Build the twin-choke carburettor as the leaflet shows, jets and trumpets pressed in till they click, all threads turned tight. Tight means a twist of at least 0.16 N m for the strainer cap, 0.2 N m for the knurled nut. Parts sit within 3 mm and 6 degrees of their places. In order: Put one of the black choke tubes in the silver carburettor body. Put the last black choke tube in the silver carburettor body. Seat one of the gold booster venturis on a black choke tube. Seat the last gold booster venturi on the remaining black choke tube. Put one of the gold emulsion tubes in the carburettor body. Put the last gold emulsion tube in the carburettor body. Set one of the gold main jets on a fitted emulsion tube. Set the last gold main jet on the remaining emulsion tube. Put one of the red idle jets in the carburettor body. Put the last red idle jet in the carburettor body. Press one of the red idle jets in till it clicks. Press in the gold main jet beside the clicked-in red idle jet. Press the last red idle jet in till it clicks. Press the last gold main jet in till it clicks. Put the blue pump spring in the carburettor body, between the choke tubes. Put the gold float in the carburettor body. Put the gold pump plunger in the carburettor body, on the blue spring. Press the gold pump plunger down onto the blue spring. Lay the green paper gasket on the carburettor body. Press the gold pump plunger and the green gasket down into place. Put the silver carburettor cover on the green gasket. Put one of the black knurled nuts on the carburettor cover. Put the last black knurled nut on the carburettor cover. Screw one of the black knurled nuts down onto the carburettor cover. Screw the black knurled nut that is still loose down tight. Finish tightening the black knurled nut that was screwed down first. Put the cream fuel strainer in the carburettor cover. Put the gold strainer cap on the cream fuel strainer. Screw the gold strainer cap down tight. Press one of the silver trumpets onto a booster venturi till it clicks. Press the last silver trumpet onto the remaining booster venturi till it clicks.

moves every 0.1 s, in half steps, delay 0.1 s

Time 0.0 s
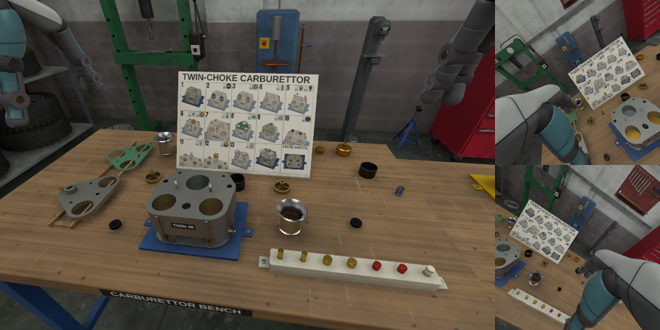C536 R555521296500600500517500599119t521486652i530630654m506630655e606477169 L429530335500600499483499401119t522514652i530370654m506370654e324524280

hold
R514504494
R534510482
R562518470
R588526458
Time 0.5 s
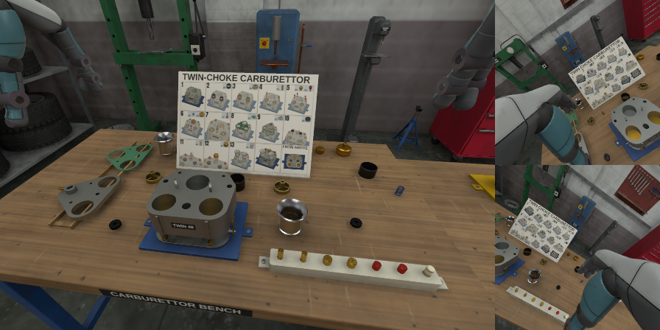C536 R559522294500600501517499599119t521486652i530630654m506630655e608481167 L429530335500600499483499401119t522514652i530370654m506370654e324524280

R602530452
R606532450
R595530454
R580526461
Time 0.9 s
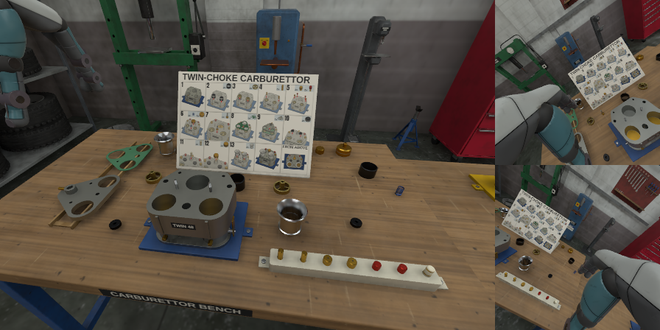C536 R580528284499600501517499599119t521486652i530630654m506630655e619506157 L429530335500600499483499402119t522514652i530370654m506370654e324524280

R570522466
R559518473
R548516479
R529510486
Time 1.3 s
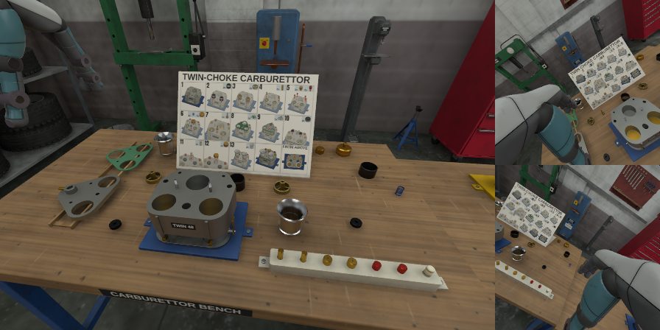C536 R594533277499600502516499599119t521486652i530630654m506630655e625539160 L429530335500600499483499401119t522514652i530370654m506370654e323524280

R512504492
hold
hold
hold
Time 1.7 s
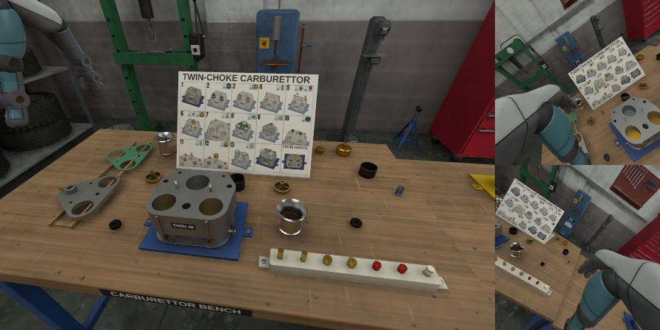C536 R597534276500600501517499599119t521486652i530630654m506630655e625548164 L429530335500600499483499401119t522514652i530370654m506370654e324524280

hold
Re501514511
Re500524524
Re500532527
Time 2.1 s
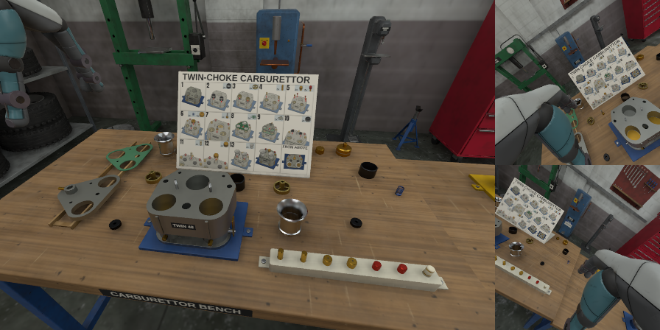C536 R597534275500600501517499599119t521486652i530630654m506630655e625548164 L429530335500600499483499402119t522514652i530370654m506370654e324524280

Re499534531
Re498540536
Re495540544
Re494542546
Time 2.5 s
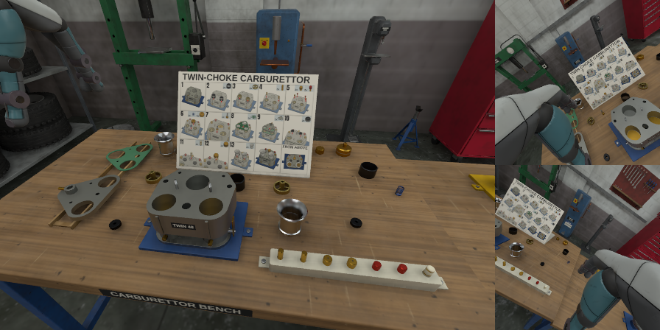C536 R597534275500600501517499599119t521486652i530630654m506630655e625556171 L429530335500600499483499402119t522514652i530370654m506370654e324524280

Re492544551
Re491534546
hold
hold
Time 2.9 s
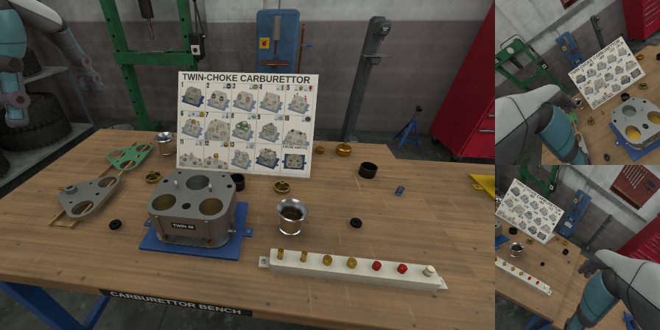C536 R597534276500600501517499599119t521486652i530630654m506630655e623565182 L429530335500600499483499401119t522514652i530370654m506370654e324524280

R499498499
hold
hold
hold
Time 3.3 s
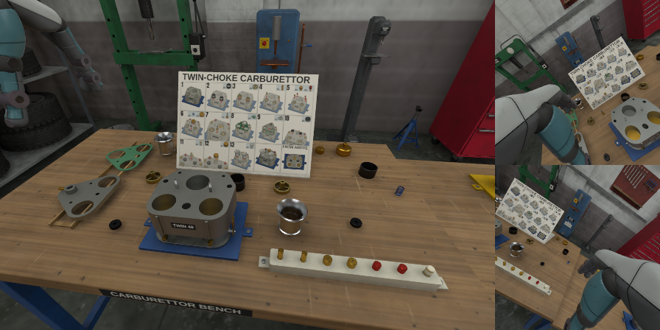C536 R597533275500600501517500599119t521486652i530630654m506630655e623565182 L429530335500600499483499402119t522514652i530370654m506370654e324524280

Li499500500m500504500
Li497500500m500529496
Li494500499m501562475
Li493500499m502564452
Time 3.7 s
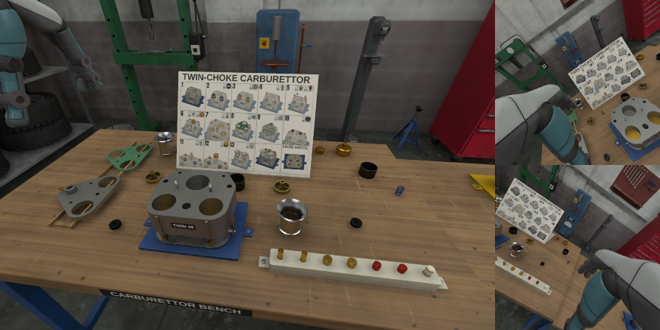C536 R597533276500600500517500599119t521486652i530630654m506630655e623565182 L429530335500600499483499402114t522514652i528371654m506388653e324524280

Lm502542448
Lm502517467
hold
Lm500503492
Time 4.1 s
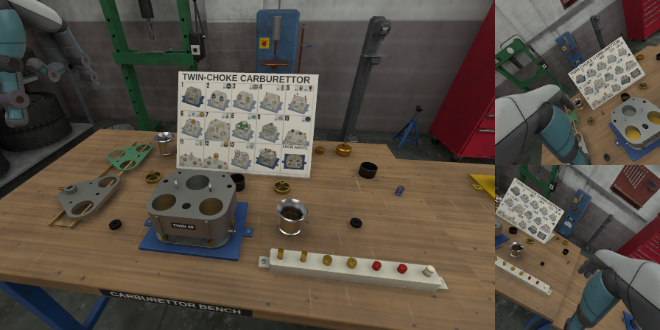C536 R597534276500600500517500599119t521486652i530630654m506630655e623565182 L429530335500600499483499401086t522514652i522371653m508444599e324524280

hold
Lm500500496
Li500503501
R489506509e504484487 L512510508500504500500t500496501i500511502
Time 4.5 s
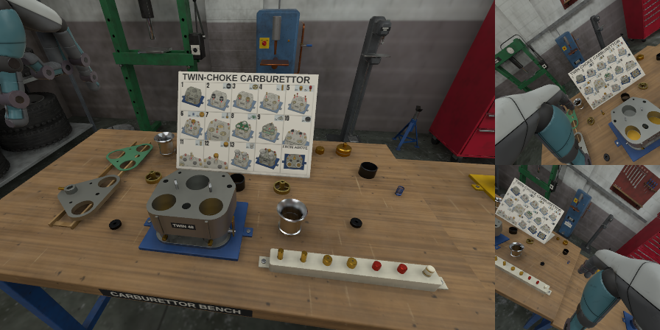C536 R597534276500600500517500599119t521486652i530630654m506630655e623565182 L429530335500600499483499401085t522514652i522371653m508446593e324524280

R469512523500498500500e510456468 L532524518500510500500t500493502i500514502
R450518538500496500500e510442474 L551540530500518500500t500490501i500514501
R436524550501496501500e502478518 L565548539501522499500t500489500i500511500
R427528558501496501500 L572554545501524499500t500489500i500511500
